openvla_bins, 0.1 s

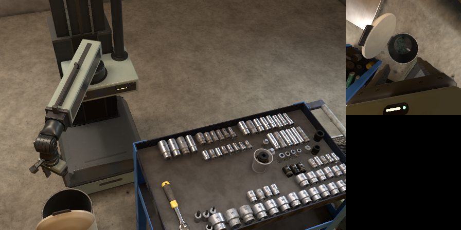R -499 277 1623, -6 64 76, -90 -37 24, 90. Camera 2063, 5 -66 -75

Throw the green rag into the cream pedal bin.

128 122 122 128 128 128 209
